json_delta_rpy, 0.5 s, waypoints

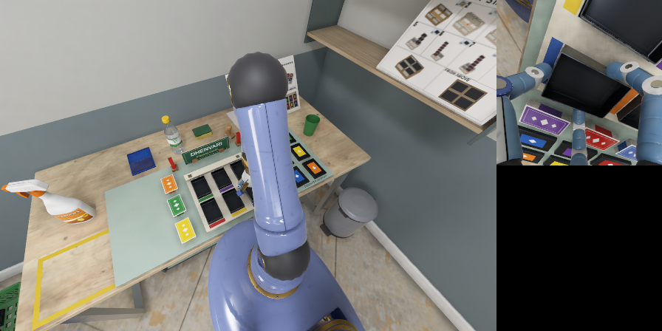R 350 -98 49, -4 -4 -100, 100 -3 -4, 72, tips 0 -44 146, 38 22 146, -38 22 146. Base. Camera 5 116 780, 52 -28 -81, -47 -88 0

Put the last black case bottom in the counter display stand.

{"arm": {"position": {"x": 3.1, "y": 3.1, "z": -2.5}, "rotation": {"roll": 0.0, "pitch": -0.1, "yaw": 0.1}, "grip": 0.40, "thumb": {"thumb_x": 0.0, "thumb_y": 2.7, "thumb_z": -0.5}, "index": {"index_x": -4.6, "index_y": -2.2, "index_z": -0.8}, "middle": {"middle_x": 4.7, "middle_y": -2.3, "middle_z": -0.8}}, "base": {"forward": 0.2, "left": -0.3, "turn_left": 0.0}}
